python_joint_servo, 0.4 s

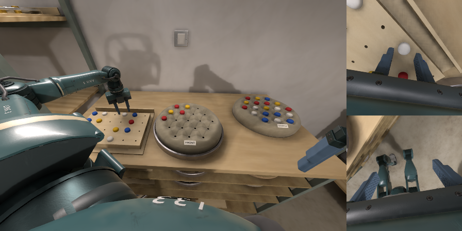R joints 119 44 -87 122 -60 98 -100, 323 -141 272, 0 0 -100, 0 -100 0, 110. L joints 91 93 -97 89 -90 85 -117, 348 584 73, -1 0 -100, 92 -39 -1, 43. Torso joints 356. Base. Head 36 40. Camera 98 50 473, 62 45 -64, 59 -80 0
right.servo_j([2.075, 0.767, -1.514, 2.122, -1.044, 1.715, -1.737])
right.gripper.move(0.110)
left.servo_j([1.596, 1.626, -1.688, 1.546, -1.573, 1.485, -2.049])
left.gripper.move(0.043)
torso.move(0.356)
base.move(0.000, 0.000, 0.000)
head.move(0.636, 0.700)

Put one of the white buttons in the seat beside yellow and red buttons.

left.servo_j([1.567, 1.620, -1.709, 1.530, -1.568, 1.435, -2.059])
left.gripper.move(0.040)
